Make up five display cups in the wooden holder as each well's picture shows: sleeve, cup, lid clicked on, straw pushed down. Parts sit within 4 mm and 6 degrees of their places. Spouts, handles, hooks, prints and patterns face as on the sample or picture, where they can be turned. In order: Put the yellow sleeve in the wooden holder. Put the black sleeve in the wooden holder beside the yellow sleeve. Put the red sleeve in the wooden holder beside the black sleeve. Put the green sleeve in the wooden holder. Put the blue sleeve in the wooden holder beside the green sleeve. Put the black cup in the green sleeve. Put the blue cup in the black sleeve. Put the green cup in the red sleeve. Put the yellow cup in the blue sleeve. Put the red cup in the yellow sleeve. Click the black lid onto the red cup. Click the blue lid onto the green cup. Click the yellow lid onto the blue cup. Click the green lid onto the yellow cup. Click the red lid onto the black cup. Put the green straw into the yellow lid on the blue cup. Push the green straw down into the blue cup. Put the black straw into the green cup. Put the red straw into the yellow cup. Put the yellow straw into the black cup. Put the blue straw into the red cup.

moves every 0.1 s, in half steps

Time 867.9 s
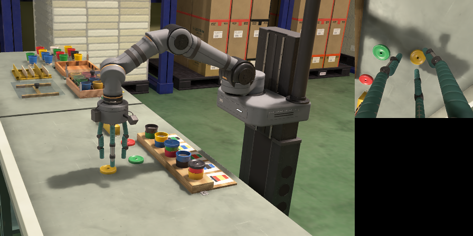C520 R456668600501600500512500401069e504568625

R476522487
R489514494
R494506497500500502500
hold
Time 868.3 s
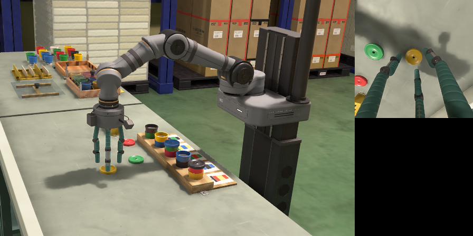C520 R453670599500600500512500401069e501572624

hold
hold
R500512500
R500524500
R500524500
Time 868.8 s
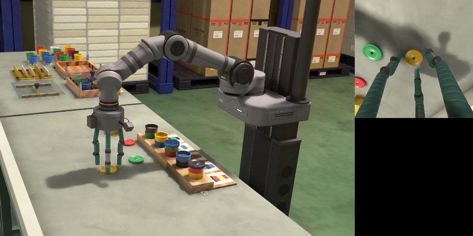C520 R453673599500600500512500401069e500574624

R500518500
R500510500
hold
hold
